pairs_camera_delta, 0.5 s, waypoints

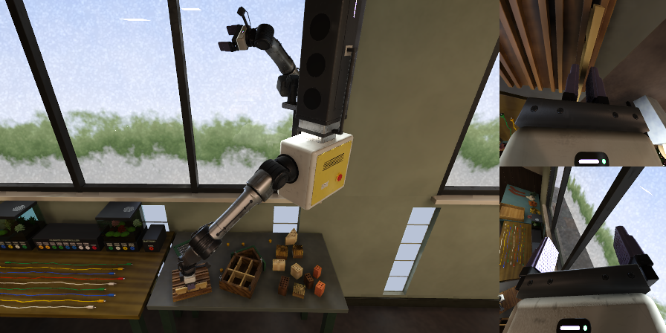R -101 -551 1063, -92 -15 35, 30 -86 41, 94. L -306 617 1290, 0 89 45, 29 43 -86, 15. Base. Camera 1189, 0 -90 -44

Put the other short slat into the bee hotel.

R: position x=+0 y=+0 z=+0 | L: position x=+1 y=+14 z=+7 rotation rx=+0.0 ry=+0.0 rz=+0.1 grip=-15 | base forward=+0 left=+0 turn_left=+0.0
